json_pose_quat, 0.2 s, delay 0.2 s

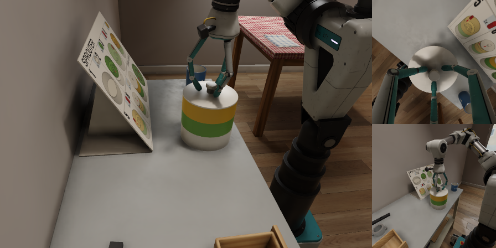R 373 19 1010, 2 -5 -100, 34 -94 5, 45, tips 0 -27 198, 26 15 199, -26 15 199. Camera 504 636 1336, -9 -81 -58, -100 7 6
{"arm": {"position": [0.373, 0.019, 1.010], "rotation": [0.026, 0.984, 0.175, 0.007], "gripper": 0.045, "thumb": [0.000, -0.027, 0.198], "index": [0.026, 0.015, 0.199], "middle": [-0.026, 0.015, 0.199]}}

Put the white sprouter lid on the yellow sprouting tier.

{"arm": {"position": [0.374, 0.020, 1.052], "rotation": [0.027, 0.984, 0.175, 0.007], "gripper": 0.046, "thumb": [0.000, -0.031, 0.200], "index": [0.024, 0.014, 0.199], "middle": [-0.024, 0.014, 0.199]}}
